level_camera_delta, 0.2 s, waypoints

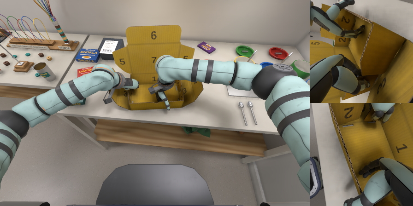R 41 519 312, 26 83 -50, -38 56 73, 60, tips 13 0 104, 18 72 105, 3 74 105. L -112 513 405, -16 87 46, -98 -8 -19, 0, tips 13 -32 104, 18 -42 105, 3 -44 105. Base. Head 0 52. Camera 551, 0 85 53, 100 0 0

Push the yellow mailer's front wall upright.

R500503501499500500511t500501501i501515498m500511500 L500502500499500500500t508480490i498514494m501505498 B500500500
